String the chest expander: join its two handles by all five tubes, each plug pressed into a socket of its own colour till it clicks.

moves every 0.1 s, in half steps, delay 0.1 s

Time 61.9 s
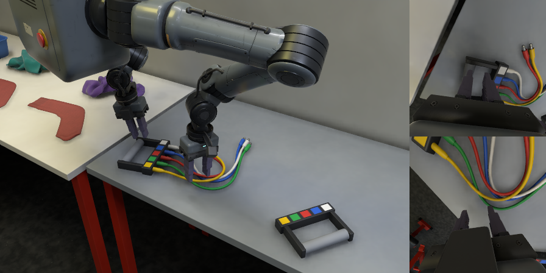C534 R492684472490599500590509543046e533575415 L443685530517599498597483483025e447593600

R582500441502556507500 L549500512504478506500
R583500439502556505500 L548500509502478505500
R584498442502556505500 L549498512502478507500e513474494
R583498444502556505500 L549500512502478507500e521460489
R585498444504556506500 L550500510500478504500
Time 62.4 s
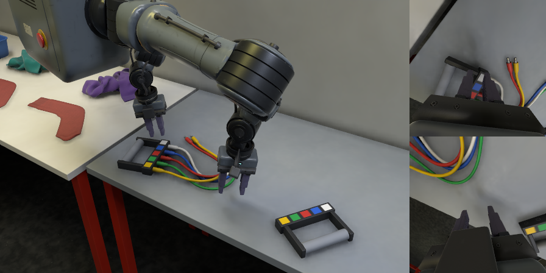C534 R515684455486599509598515490046e511570390 L456685534510599504599489503025e451586598

R584498442504556506500 L548500509500478504500
R583500444505556504500 L548500509502478507500
R585500444506556502500 L548500509502478507500
R586498442506556502500 L548500509500478504500
R585498444506556502500 L546500509500480504500
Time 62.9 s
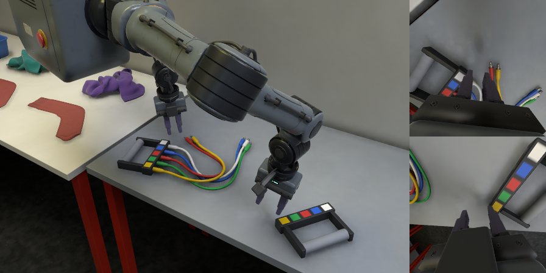C534 R538683440489597521578521441046e504568385 L470685536504600506597495524025e453585596

R585498444506556502500 L544500508500482504500
R582498445506552500500 L540500508500482504500
R569498453506544500500 L531500507499484504500e508490490
R551500466504532500500 L524500505499488504500e511482489
R533500480503520499500 L518500504e511482489
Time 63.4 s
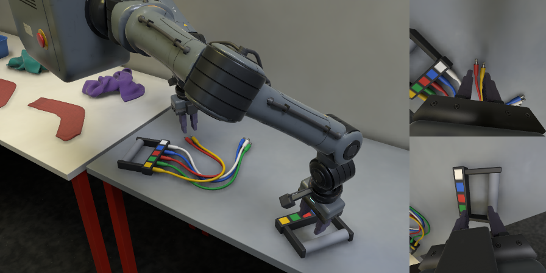C534 R560683425500596530542527413046e505569386 L481685538498600506592499540025e455583593

R517500489501510498500 L512500502500496500500e507486492
R509500493501506498500 L507500503500496500500
R508500495500506500500 L506500500
R506500496500504500500 L503500499500498500500
hold
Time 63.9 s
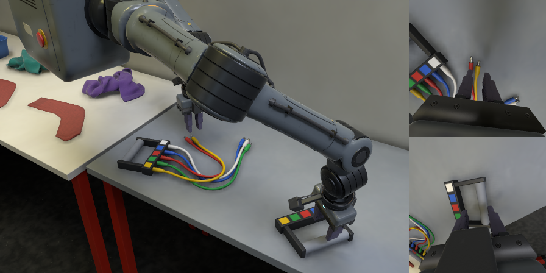C534 R564683422503595530534528410046e505569386 L484685539497600506590500544025e456582591

hold
R499500502
hold
hold
hold
